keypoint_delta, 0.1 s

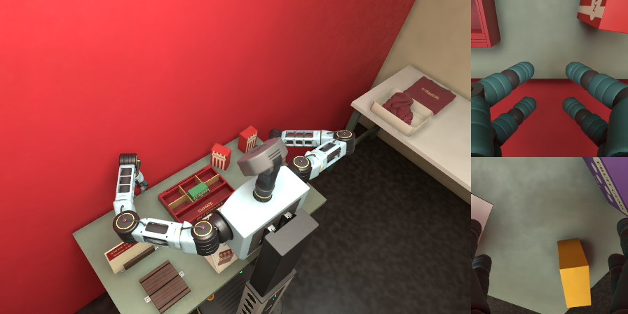R 289 1406 1069, 0 100 0, 33 0 95, 112, tips 19 -66 131, 19 66 131, -19 66 131, -19 -66 131. L -334 1371 864, 0 100 0, -77 0 -64, 26, tips 19 21 131, 19 -21 131, -19 -20 131, -19 21 131. Base. Camera 1548, 7 78 62, 100 -9 0

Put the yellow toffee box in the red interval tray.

R570501506515499497490499504t500500500i500500500m500500500r500500500 L500500500i500500500m500499500r500501500 B500500500
